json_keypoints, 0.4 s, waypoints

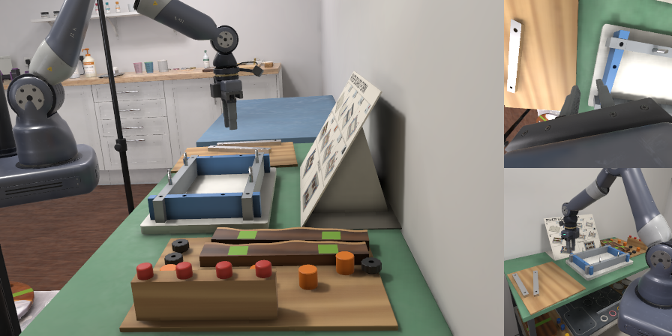R 536 -96 143, 0 0 -100, 0 -100 0, 33. Base. Camera 182 -1283 379, 31 91 -28, 94 -34 -7
{"arm": {"points": [536.0, -95.8, 263.4, 535.9, -69.4, 143.3, 535.9, -122.4, 143.4]}, "base": [0.0, 0.0, 0.000]}

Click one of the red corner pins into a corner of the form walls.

{"arm": {"points": [536.5, -95.3, 263.2, 536.4, -68.9, 143.2, 536.4, -121.9, 143.2]}, "base": [-3.6, -10.3, -0.061]}
